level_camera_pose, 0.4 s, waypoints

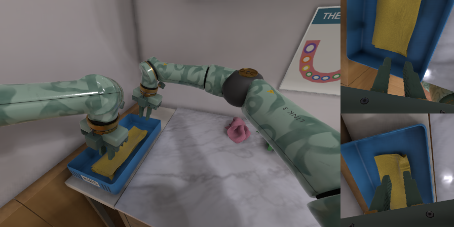R -116 307 470, -24 97 9, 90 26 -34, 22. L -194 307 261, -25 96 10, 90 26 -33, 22. Base. Head -25 32. Camera 424, 0 53 85, 100 0 0
R471577368476597509590526466022 L452577315475596510590526467022 B500500500 E500500

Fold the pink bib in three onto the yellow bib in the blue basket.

R489573364481598508579520443026
